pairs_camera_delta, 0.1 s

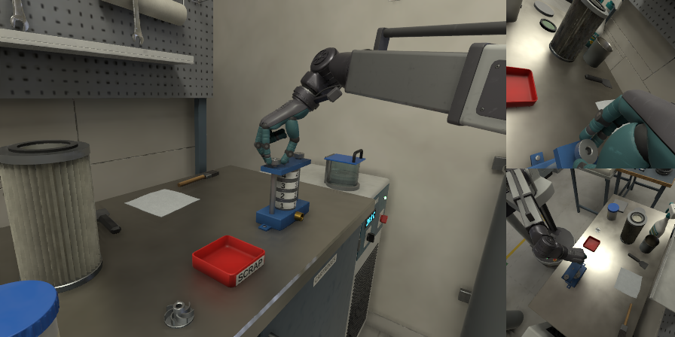R 52 -23 672, -4 96 27, -100 -2 -9, 20, tips 15 30 122, 24 65 123, 6 66 123, -8 28 66, -17 31 58. Base. Camera 319, 4 -96 -26

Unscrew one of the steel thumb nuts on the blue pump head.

position x=+0 y=-1 z=+0 rotation rx=-0.4 ry=-0.4 rz=+0.0 grip=+1 thumb thumb_x=+0 thumb_y=+0 thumb_z=+0 index index_x=+0 index_y=+1 index_z=+0 middle middle_x=+0 middle_y=+1 middle_z=+0 ring ring_x=+0 ring_y=+0 ring_z=+1 little little_x=+1 little_y=+0 little_z=+1 | base forward=+0 left=+0 turn_left=+0.0
